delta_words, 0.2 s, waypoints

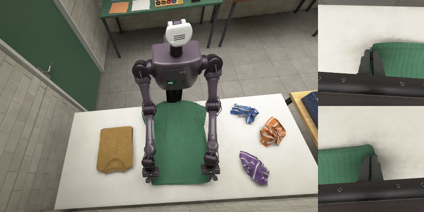R -149 1188 12, 2 88 -47, -100 0 -3, 2. L 247 1148 26, 9 88 -46, -100 9 -3, 4. Base. Camera 2014, -8 89 45, 100 9 0

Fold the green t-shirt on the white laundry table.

R right 0 close 2 L left 26 up 15 near 2 tipright 3 close 2 B500500500
